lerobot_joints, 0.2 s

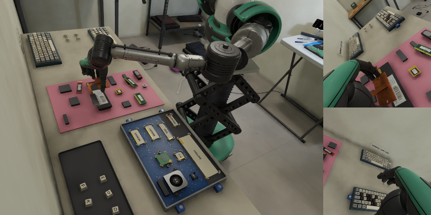R joints 108 41 -70 113 -109 99 -113, 491 -86 289, 0 0 -100, 100 0 0, 96, tips 15 -12 123, 21 106 124, 4 106 125, -13 107 122, -28 104 102. L joints 98 49 -89 62 123 -70 -63, 617 268 113, 0 -3 -100, -34 94 -3, 62, tips 15 -8 124, 24 -85 125, 6 -85 125, -10 -43 56, -22 -42 51. Torso joints 216. Base. Camera 568 937 620, -21 -71 -67, -98 16 14
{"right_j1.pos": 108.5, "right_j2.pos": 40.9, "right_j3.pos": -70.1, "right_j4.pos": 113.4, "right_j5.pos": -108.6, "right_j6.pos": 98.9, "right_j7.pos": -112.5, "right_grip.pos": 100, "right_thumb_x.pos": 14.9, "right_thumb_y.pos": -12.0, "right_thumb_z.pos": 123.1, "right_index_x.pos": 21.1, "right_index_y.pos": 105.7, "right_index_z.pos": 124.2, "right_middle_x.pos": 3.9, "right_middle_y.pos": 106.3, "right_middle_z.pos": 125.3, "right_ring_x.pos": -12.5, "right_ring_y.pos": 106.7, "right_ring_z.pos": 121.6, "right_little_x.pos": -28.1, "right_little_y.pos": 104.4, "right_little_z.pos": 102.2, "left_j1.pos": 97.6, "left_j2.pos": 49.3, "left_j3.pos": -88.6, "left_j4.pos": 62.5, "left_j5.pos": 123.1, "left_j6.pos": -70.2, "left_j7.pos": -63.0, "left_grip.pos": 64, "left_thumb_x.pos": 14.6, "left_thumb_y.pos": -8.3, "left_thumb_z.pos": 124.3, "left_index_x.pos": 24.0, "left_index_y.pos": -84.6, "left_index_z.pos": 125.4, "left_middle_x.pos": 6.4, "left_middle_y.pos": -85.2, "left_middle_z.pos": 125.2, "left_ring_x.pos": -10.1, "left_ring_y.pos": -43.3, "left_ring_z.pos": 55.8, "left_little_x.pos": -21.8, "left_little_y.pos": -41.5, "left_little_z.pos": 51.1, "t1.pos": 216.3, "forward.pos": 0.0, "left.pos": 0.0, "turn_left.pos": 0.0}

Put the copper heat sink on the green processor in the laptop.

{"right_j1.pos": 108.5, "right_j2.pos": 40.8, "right_j3.pos": -70.1, "right_j4.pos": 113.4, "right_j5.pos": -108.6, "right_j6.pos": 98.9, "right_j7.pos": -112.5, "right_grip.pos": 100, "right_thumb_x.pos": 14.9, "right_thumb_y.pos": -12.0, "right_thumb_z.pos": 123.1, "right_index_x.pos": 21.1, "right_index_y.pos": 105.6, "right_index_z.pos": 124.3, "right_middle_x.pos": 3.9, "right_middle_y.pos": 106.3, "right_middle_z.pos": 125.3, "right_ring_x.pos": -12.6, "right_ring_y.pos": 106.7, "right_ring_z.pos": 121.6, "right_little_x.pos": -28.2, "right_little_y.pos": 104.3, "right_little_z.pos": 102.2, "left_j1.pos": 97.4, "left_j2.pos": 50.9, "left_j3.pos": -88.4, "left_j4.pos": 63.7, "left_j5.pos": 123.1, "left_j6.pos": -70.4, "left_j7.pos": -63.3, "left_grip.pos": 49, "left_thumb_x.pos": 15.7, "left_thumb_y.pos": -20.2, "left_thumb_z.pos": 124.2, "left_index_x.pos": 22.8, "left_index_y.pos": -77.9, "left_index_z.pos": 125.3, "left_middle_x.pos": 6.3, "left_middle_y.pos": -79.5, "left_middle_z.pos": 124.3, "left_ring_x.pos": -10.2, "left_ring_y.pos": -43.6, "left_ring_z.pos": 55.6, "left_little_x.pos": -21.3, "left_little_y.pos": -41.1, "left_little_z.pos": 51.5, "t1.pos": 216.3, "forward.pos": 0.0, "left.pos": 0.0, "turn_left.pos": 0.0}
